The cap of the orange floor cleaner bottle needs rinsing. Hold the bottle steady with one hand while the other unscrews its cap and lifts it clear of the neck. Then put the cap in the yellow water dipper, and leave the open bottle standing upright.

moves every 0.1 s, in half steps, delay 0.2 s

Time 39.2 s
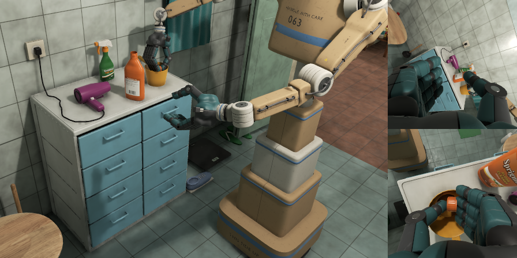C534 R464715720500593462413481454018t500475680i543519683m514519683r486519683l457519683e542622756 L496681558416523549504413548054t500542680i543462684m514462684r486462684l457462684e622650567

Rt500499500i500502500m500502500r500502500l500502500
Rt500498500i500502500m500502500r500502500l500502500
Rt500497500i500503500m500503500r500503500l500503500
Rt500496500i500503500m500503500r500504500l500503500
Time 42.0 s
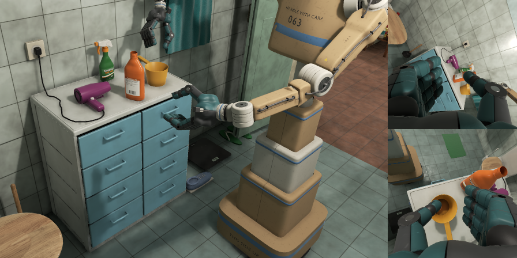C534 R464683721500583445413472458061t500456680i543542684m514542684r486542684l457542684e540591761 L496681558416523549504413548054t500542680i543462684m514462684r486462684l457462684e622650567

hold
hold
hold
hold
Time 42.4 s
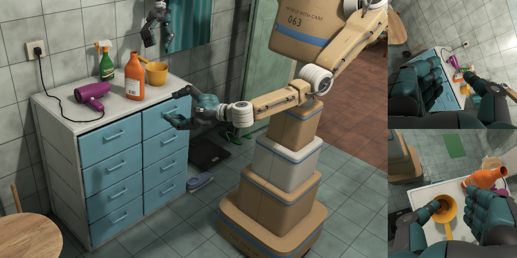C534 R464683721500583445413472458064t500454680i543543684m514543684r486543684l457543684e540591761 L496681558416523549504413548054t500542680i543462684m514462684r486462684l457462684e622650567

hold
hold
hold
hold
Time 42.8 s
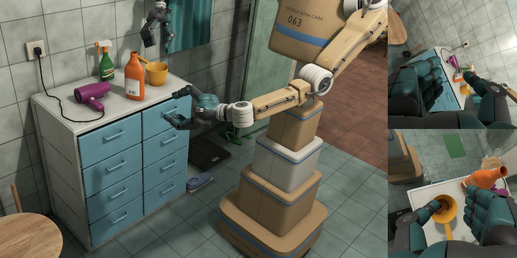C534 R464683721500583445413472458064t500453680i543543684m514543684r486543684l457543684e540591761 L496681558416523549504413548054t500542680i543462684m514462684r486462684l457462684e622650567

hold
hold
hold
hold
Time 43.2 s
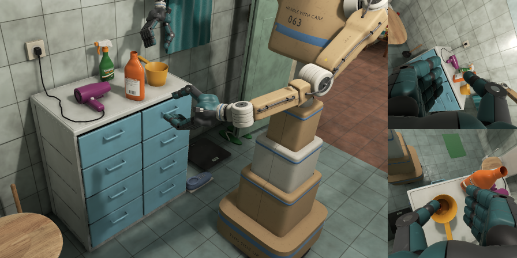C534 R464683721500583445413472458064t500453680i543543684m514543684r486543684l457543684e540591761 L496681558416523549504413548054t500542680i543462684m514462684r486462684l457462684e622650567

hold
hold
hold
hold
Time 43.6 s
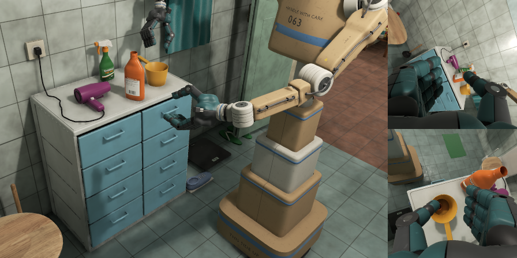C534 R464683721500583445413472458064t500453680i543543684m514543684r486543684l457543684e540591761 L496681558416523549504413548054t500542680i543462684m514462684r486462684l457462684e622650567

done
